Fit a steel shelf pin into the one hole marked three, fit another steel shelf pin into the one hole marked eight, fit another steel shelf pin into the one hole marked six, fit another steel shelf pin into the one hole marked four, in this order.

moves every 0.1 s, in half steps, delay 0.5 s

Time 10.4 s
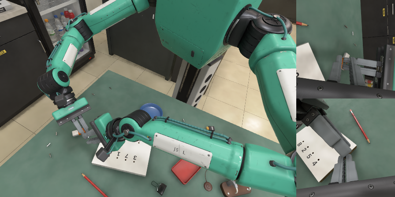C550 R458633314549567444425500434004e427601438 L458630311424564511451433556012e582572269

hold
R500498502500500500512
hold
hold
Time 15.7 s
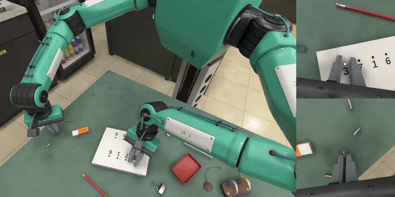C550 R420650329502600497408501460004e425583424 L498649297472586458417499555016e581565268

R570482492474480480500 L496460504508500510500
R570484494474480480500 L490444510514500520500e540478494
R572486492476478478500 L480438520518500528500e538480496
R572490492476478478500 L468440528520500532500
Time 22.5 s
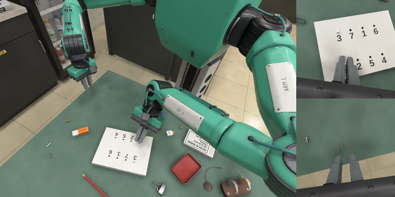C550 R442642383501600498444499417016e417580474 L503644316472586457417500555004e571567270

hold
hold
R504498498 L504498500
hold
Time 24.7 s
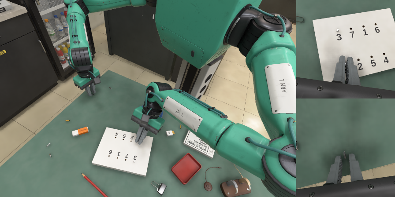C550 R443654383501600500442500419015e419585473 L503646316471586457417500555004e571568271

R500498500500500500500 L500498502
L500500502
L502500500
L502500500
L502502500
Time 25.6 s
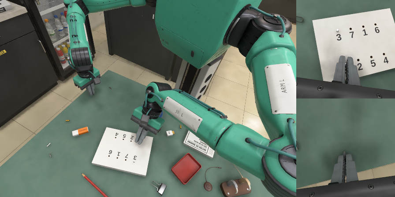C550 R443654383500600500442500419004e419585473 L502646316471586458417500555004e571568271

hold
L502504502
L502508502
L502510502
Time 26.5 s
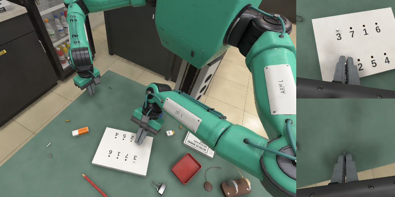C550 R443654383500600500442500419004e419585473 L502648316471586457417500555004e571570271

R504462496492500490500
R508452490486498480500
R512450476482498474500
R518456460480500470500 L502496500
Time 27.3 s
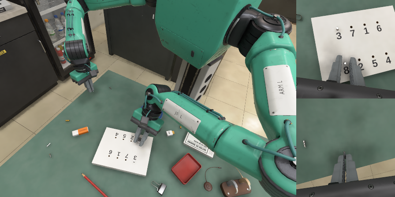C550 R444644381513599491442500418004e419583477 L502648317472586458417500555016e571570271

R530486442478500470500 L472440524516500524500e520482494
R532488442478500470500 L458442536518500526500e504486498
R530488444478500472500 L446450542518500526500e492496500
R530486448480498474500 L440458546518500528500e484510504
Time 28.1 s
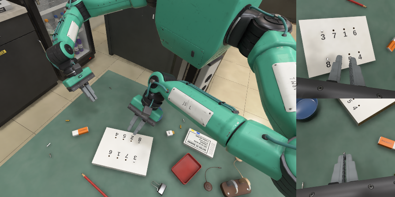C550 R456636356554576464444500417004e421592469 L493632324454583470419474553016e574564270

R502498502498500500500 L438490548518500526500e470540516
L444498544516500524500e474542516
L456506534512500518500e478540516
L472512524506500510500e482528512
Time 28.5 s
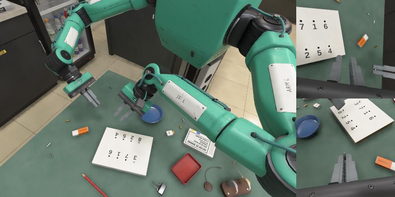C550 R460633349562567459444501417004e422596466 L479625334437576482427451549016e568569272

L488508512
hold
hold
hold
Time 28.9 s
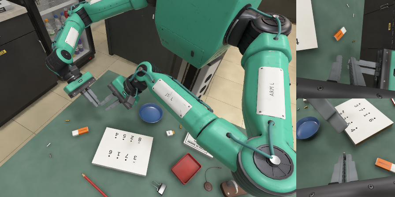C550 R460633350562567458444500417004e422596466 L466625343425566490437435542016e562578275

hold
L492508508
L482516514
L484516514
L490510508
L496506504
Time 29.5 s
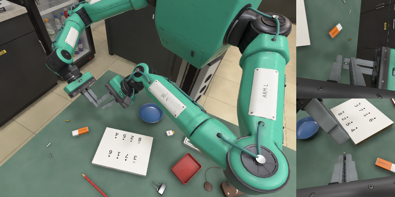C550 R460633350562567458444500417004e422596466 L465626345424565490438433541016e560579276

L500504504
R502498500
hold
L502498500502500500484
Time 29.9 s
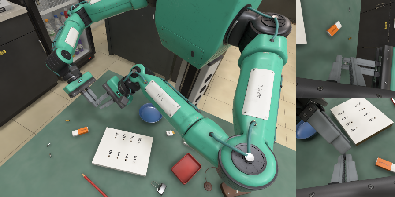C550 R460633350562567458444500417004e422596466 L461629347424565490438434541016e557582278

hold
hold
hold
hold
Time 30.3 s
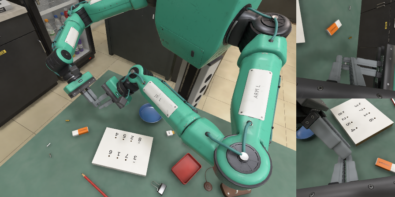C550 R460633350562567458444500417004e422596466 L461630348424565490438434541016e556583279

hold
R502498502500500500512
hold
hold
R502498500
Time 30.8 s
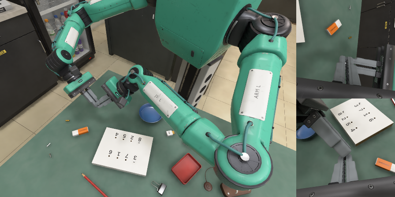C550 R460633349562567458444500417004e422596466 L460630347424565491438433541004e557583279

R498498502 L504494498
R490498508 L510486496
R484500522504502506500 L520480482496500496500e512470486
R480500540512502516500 L530474462488500486500
R484498556518504524500 L534476438482500476500
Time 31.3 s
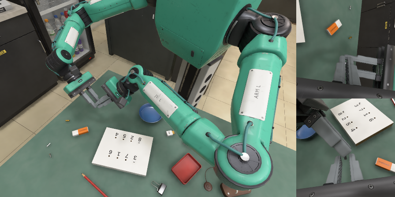C550 R460633350562567458444500417016e422596466 L461630347424565491438433541004e557583279

R492498566522506528500 L534488422480502470500e524430480
R502500572522506528500 L530502414478500468500e520436484
R508502574522504528500 L527510410478500466500e514446490
R512504574524504530500 L525522412478500466500e512462492
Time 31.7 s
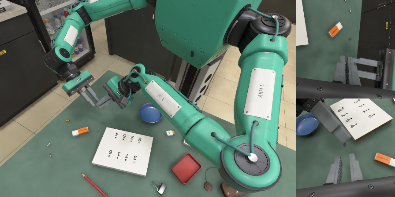C550 R457633354558571461443500417016e421594469 L464626343427568488435438543004e559577276

R516504574524506530500 L522530414478500468500e500474500
R518508574524506530500 L520540420478500468500e492484502
R520512572524504528500 L516550430478500470500e482498506
R520516568524504528500 L512552448482500476500e478506508
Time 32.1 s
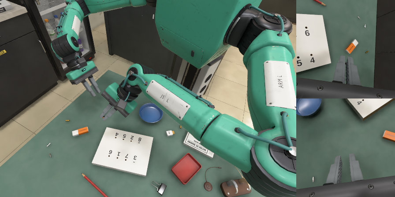C550 R456634369540587471440501420016e419585477 L470626325445580477423462552004e564564272

R520522562522506528500 L508546472488498484500
R518528550518504522500 L504530488494498492500
R514530532512502514500 L504514498
R508524516508500508500
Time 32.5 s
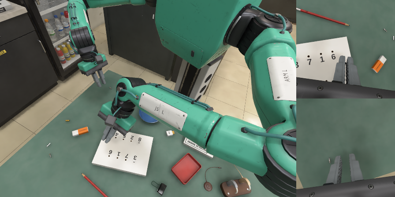C550 R459636385518597486437501423016e419581481 L474635307465586463418490556004e563560273

L502498500500500500500
R502502502
hold
hold
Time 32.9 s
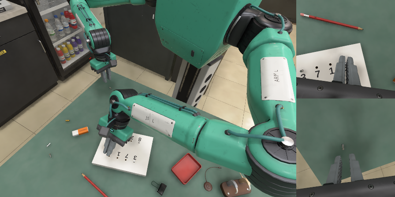C550 R462642396501600498434500425016e419582479 L475643303472586458417500555004e560562274

R502518498500504500500 L502508500
R502538498 L504518498
R502544498500504500500 L504518498
R500536498e502512496 L502510500
R502526500e500506496 L502504500
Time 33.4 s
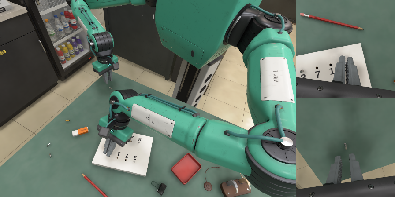C550 R462644397500600500434500425016e419583479 L475643303472586458417500555004e560562274

R502516500
L502500500
L502502500
hold
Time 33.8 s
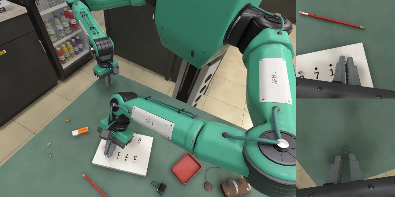C550 R462651396500600500432501426016e420587478 L475646303472586458417500555004e560564274

L502504500
hold
hold
R502500502500502500484 L502500500
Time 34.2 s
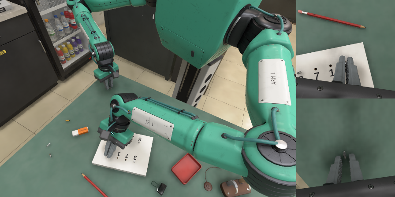C550 R462654396500600500432500427016e420587478 L475646303472586458417500555004e560565274

L502496500
hold
hold
hold
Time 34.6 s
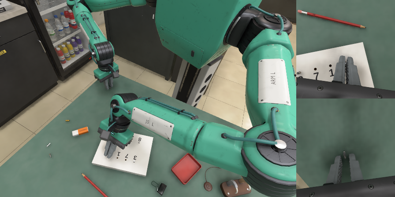C550 R462654396500600500432500427016e420587478 L475646303472586458417500555004e560565274

L500500500
hold
L502502500
hold
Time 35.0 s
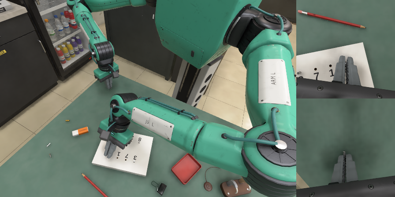C550 R462654396501600500432500427004e420587478 L475646302472586458417500555004e560565274

L502502502
L502502502
Le494494502
hold
hold
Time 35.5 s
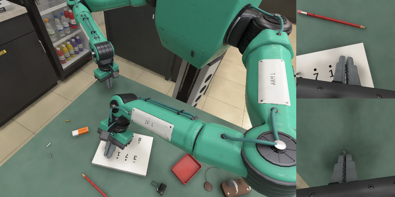C550 R462654396501600500432500427004e420587478 L475647302472586458417500555004e560565274

L502504500
L502508500
L502510500
L502510500
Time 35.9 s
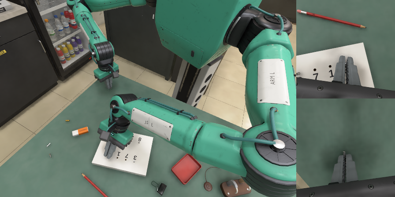C550 R462654396501600500432500427004e420587478 L475647302472586458417500555004e559564274

hold
hold
R500490500 L504502500500500500512
R502478498498498500500 L504500500
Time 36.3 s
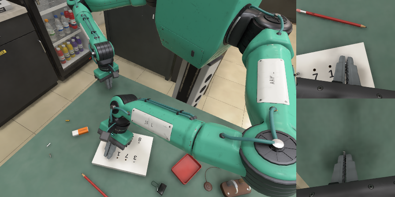C550 R462654396501600500432500427004e420587478 L475648302472586458417500555004e559565274

R502462494492496492500
R504450486484496482500
R504448470480494474500
R506454456478494472500 L502496502
R508464444476494470500 L500488500
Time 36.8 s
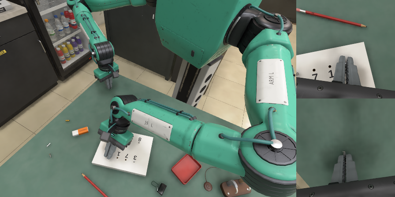C550 R462653396501600500432500427004e420586479 L475649302472586458417500555016e559565274

R508474438476494472500 L502476502502500502500
R510480434476494472500 L504454516508500510500
R512484434476494472500 L506436534514500520500e534482486
R514486436476492472500 L508432560518500528500e532486488
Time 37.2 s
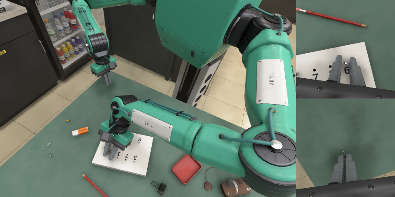C550 R463643391515598489435501424004e420583484 L475649303472586458417500555016e559565274

R514488434476494472500 L508438580520500532500
R514490436476494472500 L505448592522500532500
R516488442478494474500e506532470 L503458596522500532500
R518484454484496480500e502520472 L503466600522500532500
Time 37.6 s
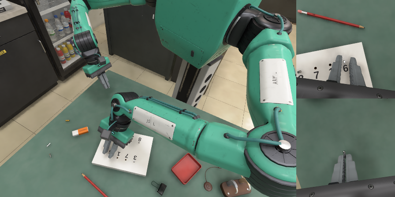C550 R464638378537589474439502421004e420586482 L475642305467586462417493555016e564562272

R516484468490498490500 L503472602522500532500
R512488486496500496500 L499482602522500532500e476554516
L493492596520500530500e468558522
L490504574514502520500
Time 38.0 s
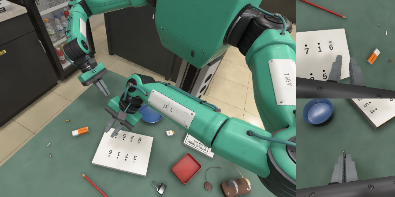C550 R467636364556574462443501418004e422593476 L476629322448581474422466552016e568565271

L488512548508502512500
R502500500 L492510522
hold
L502498500
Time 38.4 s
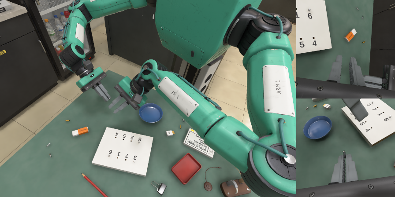C550 R470633358562567458444500417004e422594473 L476624344430570487433441544016e562576275

hold
R502498500 L500500502
L494508506
L488516510
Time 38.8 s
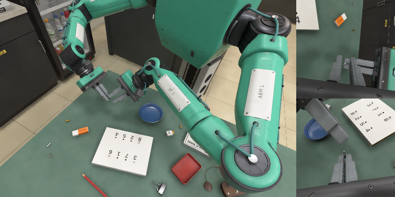C550 R470633358562567458444500417004e422594473 L474626353424565491438433541016e559582277

L490516510
L494512508
L496506506
L498502504
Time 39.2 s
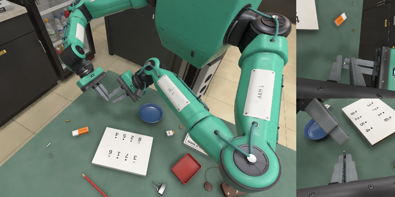C550 R470633358562567458444500417004e422594473 L473627354424565491438433542016e558582278

hold
L502500500
L502500500500498502484
hold
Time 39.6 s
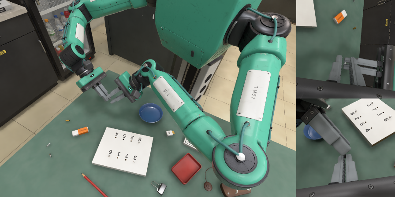C550 R470633358562567458444500417004e422594473 L471630355424565491438433542016e556585280

L502498500500500500500
Le498490498
hold
hold
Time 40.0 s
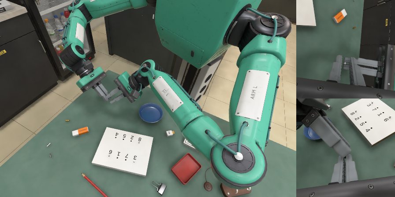C550 R470633358562567458444500417004e422594473 L471630355424564490438433541016e556586280

R502498502500498500512
hold
R502498500500500500500
hold
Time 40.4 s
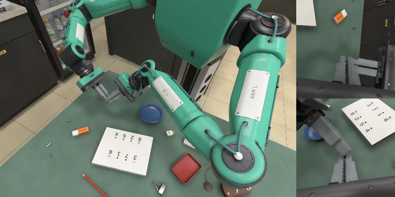C550 R470633358562567458444500417004e422594473 L470630355424564491438433541004e556585280

L504496500
R494500506 L508490498
R486500512 L514484492
R476500520 L520480482494500492500
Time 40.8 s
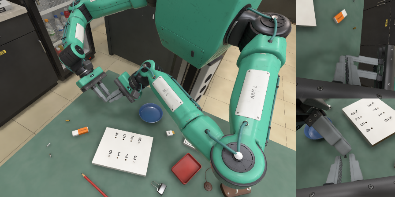C550 R470633358562567459444500417016e422594473 L470630355424564490438433541004e556585280

R470500524500500500540 L526478468488500482500e504448484
R470500524500500500540 L524484454484500476500e504436484
R476500518500500500540 L522494444482500472500
R488500510500500500527 L518506436480500472500
L514516436480500472500
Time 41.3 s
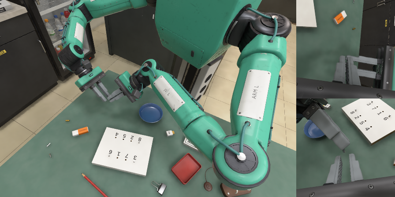C550 R466633360562567459444500417016e422593476 L473627353425566489437435542004e557582278

R502498500 L512522438480500472500e500464494
L510528442482500472500
L506534446482500474500
L506540452480500474500
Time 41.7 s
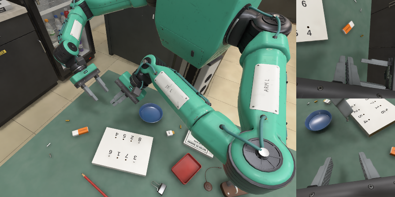C550 R461634364562566458444500417070e422592480 L477626343437576481427452549004e559570275

L506544460480500474500
L504546472484498476500e466504516
L502540482490498484500e472504514
L502532492494500492500
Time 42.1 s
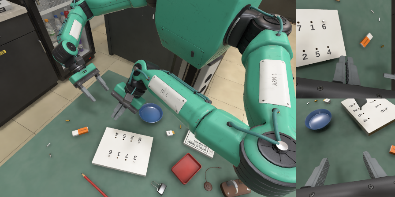C550 R461634364562567459444500417070e422593480 L479632330454584470420475554004e558565275

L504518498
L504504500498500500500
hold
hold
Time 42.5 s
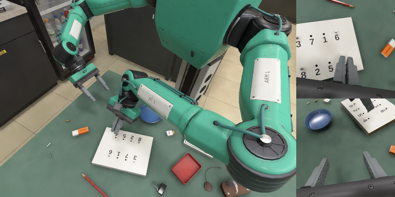C550 R461633364562567459444500417070e422592480 L479641322470586459417497555004e552565277

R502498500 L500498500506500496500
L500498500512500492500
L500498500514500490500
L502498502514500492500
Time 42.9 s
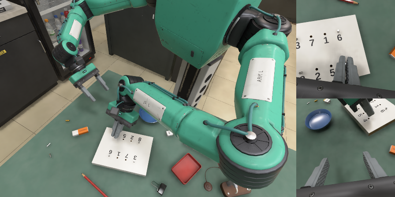C550 R461634364562567459444500417070e422592480 L479645321472586457417500555004e551566278

L502498502510500496500
hold
hold
L502502500
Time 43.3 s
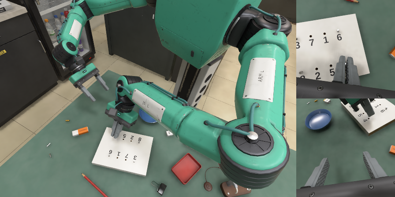C550 R461634364562567459444500417070e422592480 L479645321475589462417500555004e552566277

L502506500
L502508500
L502508498
hold
